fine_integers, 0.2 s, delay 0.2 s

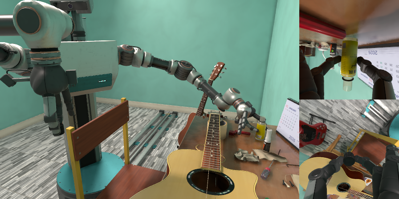R 657 -284 273, 0 0 -100, -92 38 0, 19, tips 0 -19 144, 23 87 141, 0 18 146, -23 87 141. L 768 557 54, 85 -30 -44, 34 94 1, 32, tips 0 26 145, 23 -101 130, 0 -24 147, -23 -101 130. Base. Camera 1146 -373 471, -76 57 -29, 60 80 -2
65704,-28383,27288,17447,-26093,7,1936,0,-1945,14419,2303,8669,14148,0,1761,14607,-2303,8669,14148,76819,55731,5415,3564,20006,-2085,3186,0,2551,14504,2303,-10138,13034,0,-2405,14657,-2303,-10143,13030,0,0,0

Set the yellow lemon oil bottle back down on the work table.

65704,-28382,27291,17447,-26093,7,462,0,200,13483,2303,8659,14155,0,-1632,12810,-2303,8659,14155,76819,55725,5411,3564,20007,-2086,1321,0,207,13598,2303,-9469,13593,0,1072,13035,-2303,-9474,13589,0,8,-2
